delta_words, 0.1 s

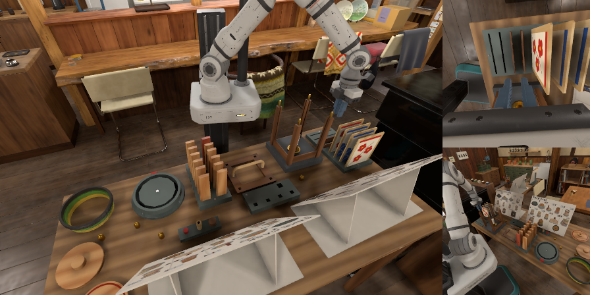R 478 511 778, 1 100 -3, 34 -3 -94, 16. Base. Camera 693, -1 67 74, 100 2 0

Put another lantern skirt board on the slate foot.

R right 9 down 66 away 7 tipnear 1 tipright 1 B500500500
